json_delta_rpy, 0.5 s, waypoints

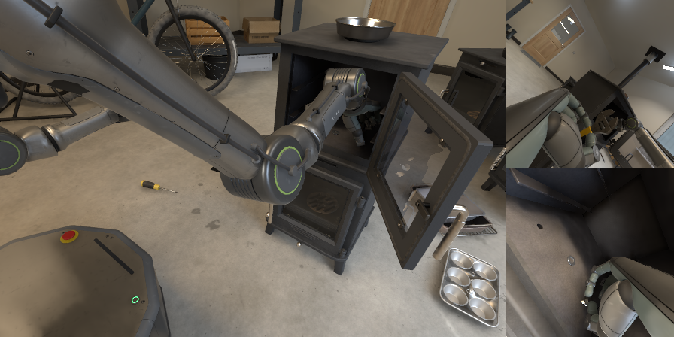R 813 -438 516, 15 -39 -91, 97 22 7, 0, tips 14 42 129, 28 64 130, 8 54 83, -12 50 74, -26 48 67. L 581 -13 599, 0 -100 0, -98 0 -18, 4, tips 20 -38 129, 22 -67 131, 8 -53 74, -12 -52 66, -26 -50 60. Camera 55 -580 921, 66 46 -59, 59 -81 3

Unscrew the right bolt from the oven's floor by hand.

{"right": {"position": {"x": -0.5, "y": -1.5, "z": -2.6}, "rotation": {"roll": 0.3, "pitch": 0.2, "yaw": 0.0}, "grip": 0.05, "thumb": {"thumb_x": 0.6, "thumb_y": -4.4, "thumb_z": -1.0}, "index": {"index_x": -0.8, "index_y": 6.9, "index_z": 0.1}, "middle": {"middle_x": 0.0, "middle_y": 0.0, "middle_z": 0.1}, "ring": {"ring_x": -0.2, "ring_y": 0.9, "ring_z": -0.8}, "little": {"little_x": 0.6, "little_y": 0.1, "little_z": 0.4}}, "left": {"position": {"x": 0.4, "y": -0.8, "z": -0.1}, "rotation": {"roll": 0.0, "pitch": 0.2, "yaw": 0.0}, "grip": 0.00, "thumb": {"thumb_x": 2.7, "thumb_y": -24.0, "thumb_z": -13.0}, "index": {"index_x": 6.0, "index_y": 23.7, "index_z": -17.9}, "middle": {"middle_x": 0.0, "middle_y": 0.8, "middle_z": 0.7}, "ring": {"ring_x": -0.3, "ring_y": 0.5, "ring_z": 0.5}, "little": {"little_x": 0.8, "little_y": 0.8, "little_z": 0.8}}}
